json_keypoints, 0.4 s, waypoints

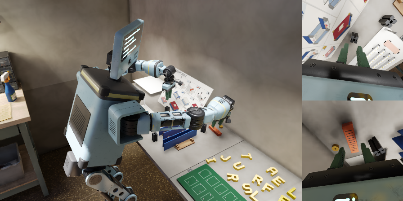R 681 -252 924, 4 25 -97, -99 15 0, 45. L 537 102 999, 2 0 -100, -92 -38 -2, 24. Base. Camera -341 -1061 1842, 46 73 -51, 85 -53 1
{"right": {"points": [676.3, -281.9, 1040.3, 712.9, -256.6, 924.2, 648.4, -246.8, 924.3]}, "left": {"points": [534.4, 102.2, 1119.4, 516.3, 93.8, 999.0, 557.2, 110.6, 999.8]}, "base": [0.0, 0.0, 0.000]}

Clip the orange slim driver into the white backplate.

{"right": {"points": [677.7, -277.7, 994.6, 714.3, -252.0, 878.6, 649.8, -242.4, 878.7]}, "left": {"points": [534.2, 101.9, 1119.5, 516.1, 93.4, 999.1, 556.9, 110.3, 999.9]}}
